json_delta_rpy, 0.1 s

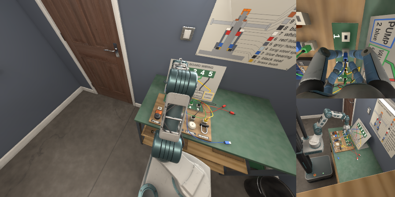R 562 138 91, 1 -14 -99, 72 -68 10, 34, tips 0 -26 157, 27 0 157, 0 27 158, -26 0 157. Base. Head 20 52. Camera 10 188 706, 58 21 -79, 33 -94 0

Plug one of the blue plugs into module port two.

{"arm": {"position": {"x": 0.1, "y": -1.3, "z": 1.7}, "rotation": {"roll": 1.9, "pitch": -0.1, "yaw": -0.1}, "grip": 0.12, "thumb": {"thumb_x": 0.0, "thumb_y": 6.0, "thumb_z": 0.0}, "index": {"index_x": -6.0, "index_y": 0.0, "index_z": 0.0}, "middle": {"middle_x": 0.0, "middle_y": -6.5, "middle_z": -0.5}, "ring": {"ring_x": 5.7, "ring_y": 0.0, "ring_z": 0.0}}}
